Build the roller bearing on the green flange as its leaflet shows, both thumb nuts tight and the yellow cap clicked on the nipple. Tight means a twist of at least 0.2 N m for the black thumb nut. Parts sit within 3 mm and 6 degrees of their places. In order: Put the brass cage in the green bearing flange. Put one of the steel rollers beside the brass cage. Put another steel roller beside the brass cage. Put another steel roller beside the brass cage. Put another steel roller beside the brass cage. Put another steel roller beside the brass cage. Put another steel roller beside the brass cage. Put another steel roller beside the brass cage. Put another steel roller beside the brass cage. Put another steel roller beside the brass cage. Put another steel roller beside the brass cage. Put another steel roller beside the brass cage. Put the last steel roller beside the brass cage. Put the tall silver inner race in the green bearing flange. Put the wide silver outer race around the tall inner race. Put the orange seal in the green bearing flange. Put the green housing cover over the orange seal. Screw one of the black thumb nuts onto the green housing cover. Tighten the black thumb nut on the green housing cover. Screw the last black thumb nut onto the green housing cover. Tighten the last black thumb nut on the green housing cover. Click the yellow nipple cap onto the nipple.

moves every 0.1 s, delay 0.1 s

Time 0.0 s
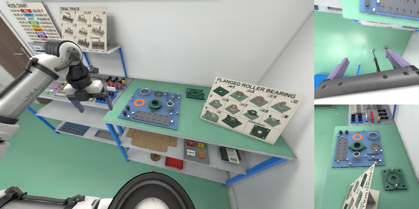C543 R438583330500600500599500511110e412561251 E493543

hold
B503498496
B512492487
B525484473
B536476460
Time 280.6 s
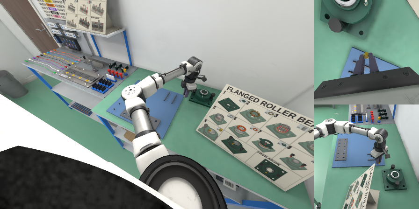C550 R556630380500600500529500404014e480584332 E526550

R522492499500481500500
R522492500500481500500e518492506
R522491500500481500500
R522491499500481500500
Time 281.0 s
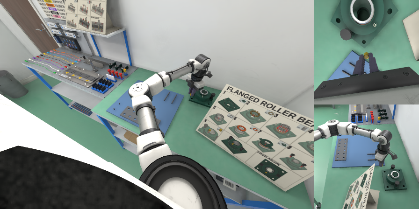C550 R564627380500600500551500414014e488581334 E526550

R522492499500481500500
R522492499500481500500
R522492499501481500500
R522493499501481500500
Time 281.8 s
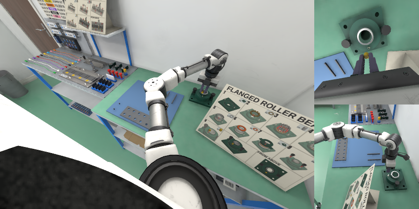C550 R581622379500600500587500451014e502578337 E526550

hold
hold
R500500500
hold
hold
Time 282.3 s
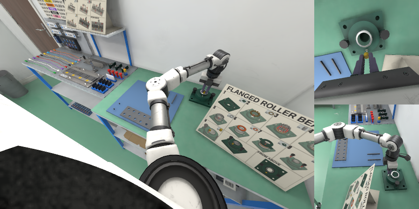C550 R583622379500600500589500454014e503579337 E526550

hold
R500501500
R500503500
R500505500
R500506499
R500506499
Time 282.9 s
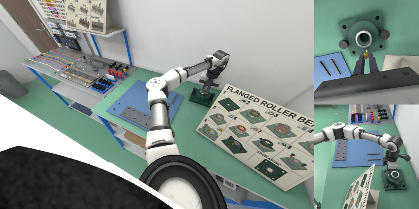C550 R583623379500600500589500454014e503580337 E526550

R501506500
R501506500
R500506500
R500506500
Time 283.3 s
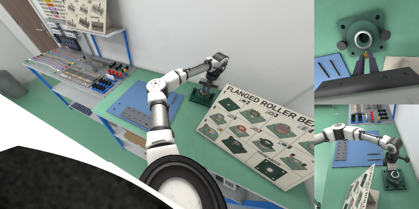C550 R583626379500600500589500454014e503581337 E526550

R500506500
R500506500
R500506500
R500506500
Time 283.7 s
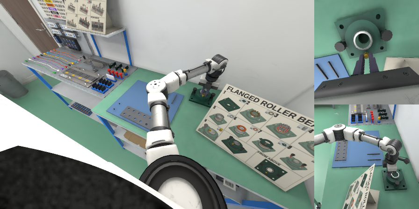C550 R583629379500600500589500454014e503582337 E526550

R500506500
R500506500
R500506500
R500506500
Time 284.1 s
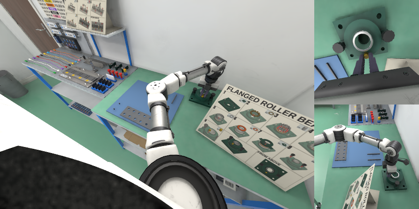C550 R583631379500600500589500454014e503584337 E526550

R500507500
R500508500
hold
hold
R500505500
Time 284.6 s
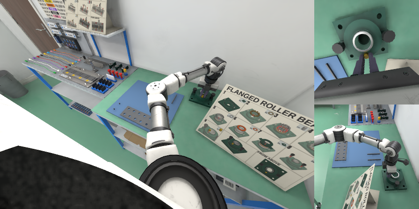C550 R583631379500600501589500454014e503584337 E526550

R500503500
R500501500e499495500
R500499500e499495500
hold
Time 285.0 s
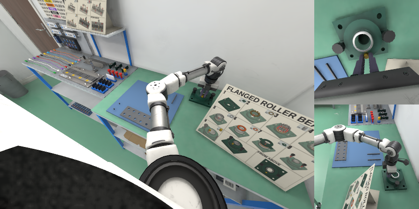C550 R583631379500600500589500454014e503583337 E526550

hold
R500499500500500500514
R500499500500500500507
hold
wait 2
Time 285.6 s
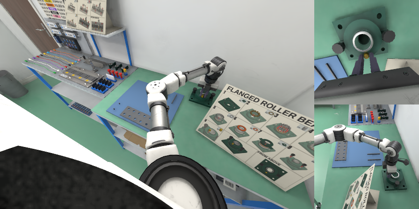C550 R583631379500600500589500454028e503583337 E526550

hold
hold
hold
R500495500
R500487500
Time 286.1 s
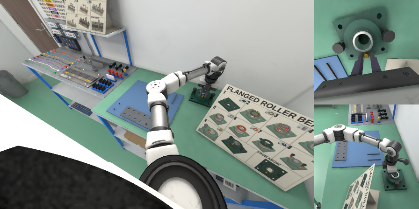C550 R583629379500600500589500454021e503583337 E526550

R498474500
R495460500
R484454499e489475499
R469460499e474467496
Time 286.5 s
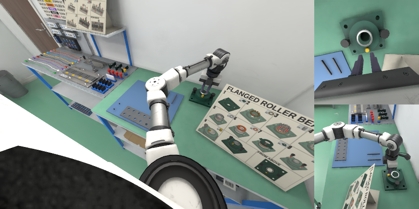C550 R578614378500600500589500454021e501576337 E526550

R464472499500500500539e468474494
R470483499e474485494
R483491499e486496497
Re495499499
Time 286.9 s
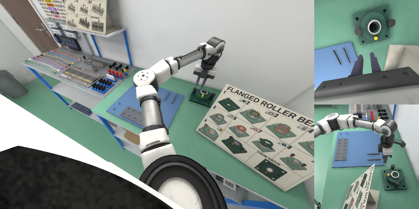C550 R568607378500600500589500454035e491568335 E526550

R499499500
hold
hold
hold
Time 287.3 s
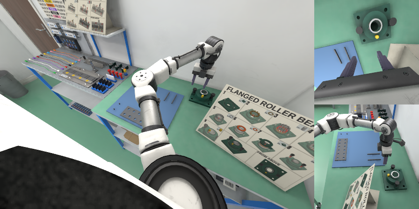C550 R568607378500600500589500454060e491569335 E526550

hold
hold
hold
hold
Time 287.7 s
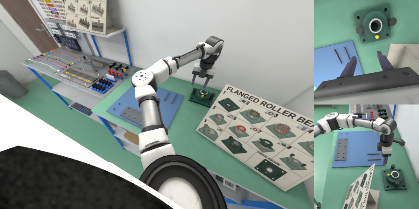C550 R568607378500600500589500454060e491569335 E526550

hold
hold
hold
hold
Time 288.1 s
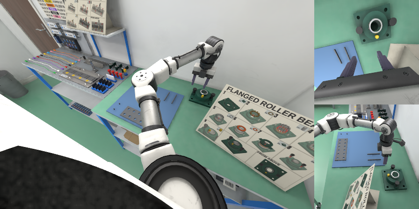C550 R568607378500600500589500454060e491569335 E526550

done
